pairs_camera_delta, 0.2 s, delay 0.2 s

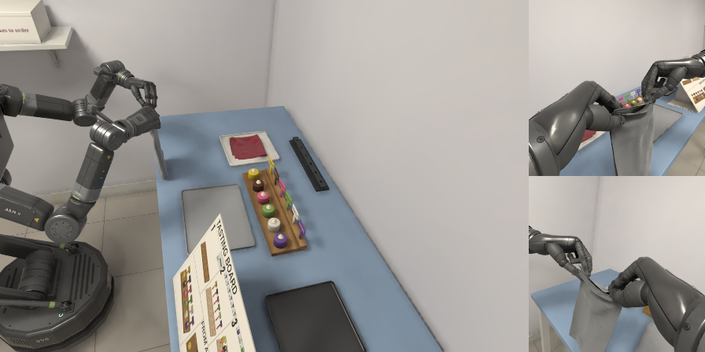R -395 -188 1180, -3 6 100, 71 -70 7, 0, tips 15 41 125, 23 49 125, 7 49 127, -10 43 56, -22 42 51. L -423 -252 1250, 35 94 3, -88 32 36, 0, tips 14 -38 126, 25 -51 126, 6 -50 127, -10 -43 56, -22 -42 51. Base. Camera 1770, 7 -75 -66

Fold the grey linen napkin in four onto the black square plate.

R: position x=+0 y=-20 z=-17 rotation rx=-0.4 ry=-2.1 rz=+2.3 thumb thumb_x=+5 thumb_y=+36 thumb_z=-20 index index_x=-5 index_y=-18 index_z=-9 middle middle_x=-3 middle_y=-19 middle_z=-13 ring ring_x=+0 ring_y=+0 ring_z=+0 little little_x=+1 little_y=+0 little_z=+0 | L: position x=+0 y=-20 z=-18 rotation rx=-1.2 ry=-2.0 rz=+2.3 thumb thumb_x=+5 thumb_y=-41 thumb_z=-21 index index_x=-7 index_y=+19 index_z=-9 middle middle_x=-3 middle_y=+20 middle_z=-12 ring ring_x=+0 ring_y=+0 ring_z=+0 little little_x=+0 little_y=+0 little_z=+0
